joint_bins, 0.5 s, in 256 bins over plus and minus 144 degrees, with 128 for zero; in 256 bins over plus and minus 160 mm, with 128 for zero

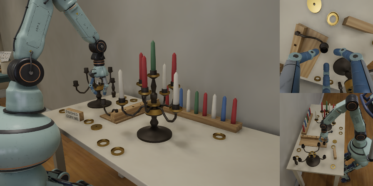R joints 15 7 128 4 35 -90, 326 -90 866, 0 0 -100, 31 95 0, 46, tips 0 -31 146, 27 15 146, -27 15 147. Torso joints 189. Base. Camera -556 -895 1172, 82 51 -26, 52 -85 -3

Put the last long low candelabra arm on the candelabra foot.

129 130 128 128 126 128 82 128 128 128 128 128 128 128 128 128 128 128 128 128
